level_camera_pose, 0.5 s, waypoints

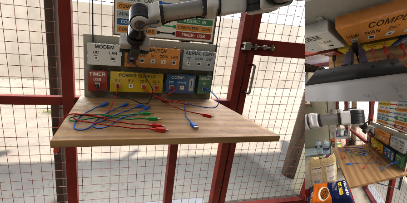R -85 51 838, -16 66 73, 98 1 21, 15. Base. Camera 231, 2 26 97, 100 -7 0
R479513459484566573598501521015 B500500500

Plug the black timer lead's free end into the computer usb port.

R478512461484565574598501521000
